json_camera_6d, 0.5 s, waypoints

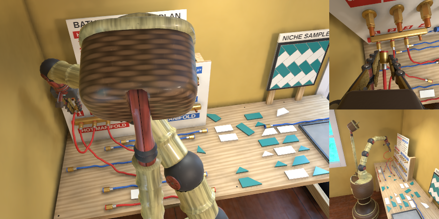R -400 -7 1195, 1 49 87, 100 -5 2, 22. Base. Camera 1057, -3 -78 -62
{"arm": {"position": [-0.400, -0.007, 1.195], "rotation": [-0.058, -0.873, 0.485, 0.998, -0.053, 0.023], "gripper": 0.022}, "base": [0.000, 0.000, 0.000]}

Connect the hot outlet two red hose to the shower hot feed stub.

{"arm": {"position": [-0.422, -0.025, 1.196], "rotation": [-0.160, -0.867, 0.472, 0.986, -0.125, 0.107], "gripper": 0.000}, "base": [0.000, 0.000, 0.000]}
